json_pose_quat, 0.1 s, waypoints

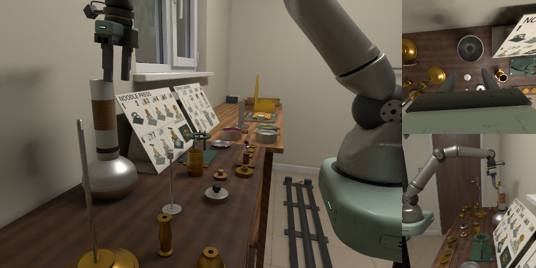R 660 124 332, 13 0 -99, 0 -100 0, 59. Base. Camera 272 661 350, 29 -92 -26, -95 -30 1
{"arm": {"position": [0.660, 0.124, 0.332], "rotation": [0.001, 0.998, -0.001, 0.065], "gripper": 0.059}, "base": [0.000, 0.000, 0.000]}

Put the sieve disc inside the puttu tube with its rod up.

{"arm": {"position": [0.583, 0.138, 0.266], "rotation": [-0.001, 0.998, -0.004, 0.069], "gripper": 0.041}, "base": [0.000, 0.001, 0.000]}
